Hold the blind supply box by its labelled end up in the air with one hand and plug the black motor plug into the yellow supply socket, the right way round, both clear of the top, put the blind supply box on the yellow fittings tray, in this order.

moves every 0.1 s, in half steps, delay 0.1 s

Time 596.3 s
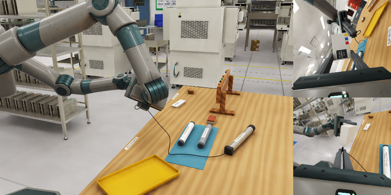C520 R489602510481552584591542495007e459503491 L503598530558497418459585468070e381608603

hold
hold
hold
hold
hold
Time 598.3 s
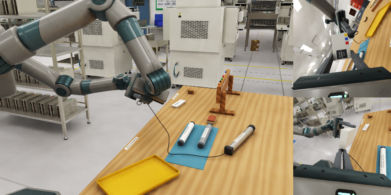C520 R491598511480555581591542494007e458500495 L504596531559494420459584464070e380609602

R507476511
hold
R505482509
hold
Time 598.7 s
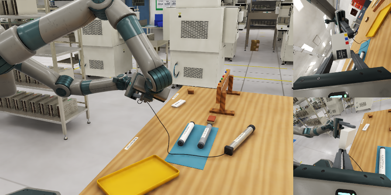C520 R492597511480556580591542494007e457499496 L504596531560494420459583463070e380609602

hold
hold
hold
R499494504
R496500502506504499500
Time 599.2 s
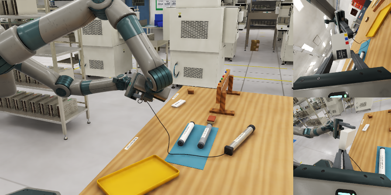C520 R492597511480555581591542494007e457499496 L504596531560493420459583462070e380609602

R493508499507504498500
R493512497
R489514494506504499500
R489514494
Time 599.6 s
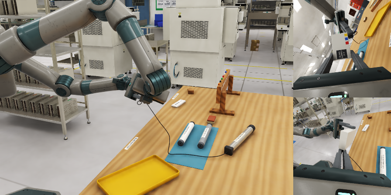C520 R491599511481553583591542494007e458501494 L503597530559496419459585466070e381609602

R489512494503502500500
hold
hold
hold
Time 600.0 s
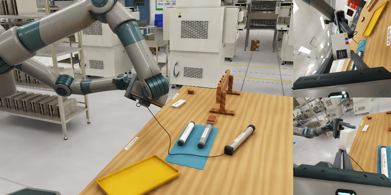C520 R490600510482551584591542494007e459502492 L503598529558498418459586469070e381608603

hold
R497496500500500500500
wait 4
R496498499500500500521
hold
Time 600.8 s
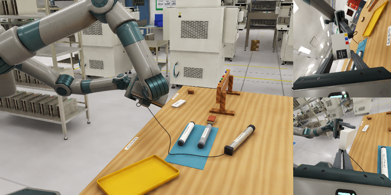C520 R490600511482551584591542494012e459502492 L503598530558497418459586468070e381608603

hold
hold
R498496496498500499500
R502488478
R505476455
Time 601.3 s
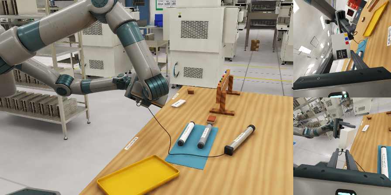C520 R490600510482551584591542494028e459502492 L503598530558497418459585468070e381608603

R514456426497500497500
R519440407495498493503 L496496499500500500500
R523432408488494483500 L497494500502500504500
R521432420479492472514 L497492503502500510500
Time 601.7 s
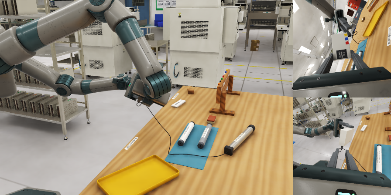C520 R493594499482553583591540494031e457499485 L503598530558497418459585468070e381608603

R519434438472488465500 L499490504503502518500
R517436457469486459514 L499490504505502525500
R514442473469484459500 L498490499508502535500
R514448486467482461514 L496490492510500542500
